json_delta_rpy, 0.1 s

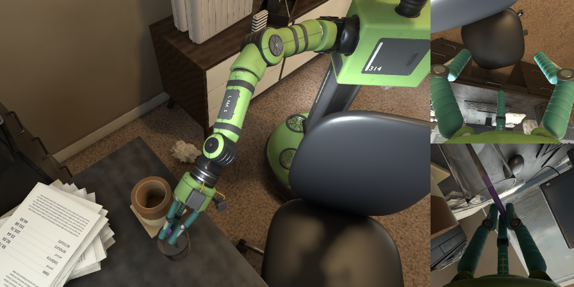R 687 -620 837, 73 -47 -50, 54 84 0, 15. L 536 -2 986, 0 0 -100, 0 100 0, 102. Camera 854 -490 1469, -56 -6 -83, -8 100 -1

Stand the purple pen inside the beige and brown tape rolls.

{"right": {"position": {"x": 0.0, "y": 0.0, "z": 6.0}, "grip": 0.00}}
